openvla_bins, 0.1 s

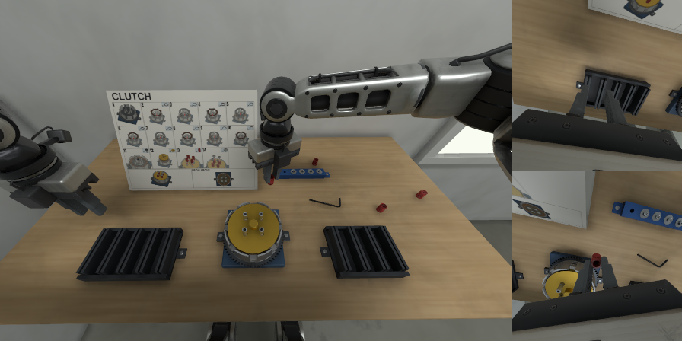R 42 16 456, 0 67 74, 90 -32 29, 17. L -360 84 370, 0 68 73, 100 0 0, 30. Base. Head 0 47. Camera 1310, 0 -68 -73

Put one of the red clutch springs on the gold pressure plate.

122 139 112 128 144 145 0 128 128 128 128 128 128 70 128 128 128 128 128
